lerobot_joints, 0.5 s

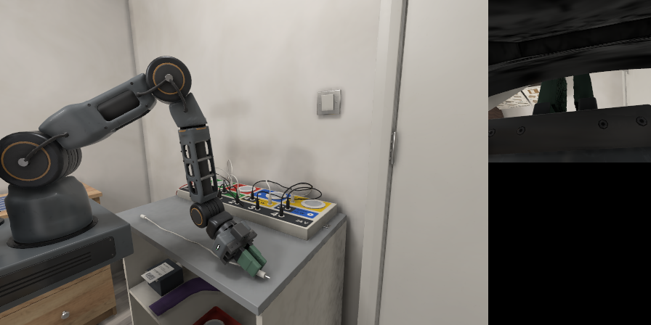R joints 32 53 121 -120 57 -5, 353 -343 807, 2 -86 -50, 100 2 1, 12. Torso joints 512. Base. Camera -14 -639 1140, 74 65 -18, 66 -75 -3
{"j1.pos": 32.0, "j2.pos": 53.4, "j3.pos": 121.1, "j4.pos": -120.5, "j5.pos": 57.0, "j6.pos": -4.9, "grip.pos": 12, "t1.pos": 511.7, "forward.pos": 0.0, "left.pos": 0.0, "turn_left.pos": 0.0}

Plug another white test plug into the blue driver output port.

{"j1.pos": 30.9, "j2.pos": 36.5, "j3.pos": 125.8, "j4.pos": -108.7, "j5.pos": 48.2, "j6.pos": -16.7, "grip.pos": 0, "t1.pos": 511.8, "forward.pos": 0.1, "left.pos": 0.0, "turn_left.pos": 0.0}
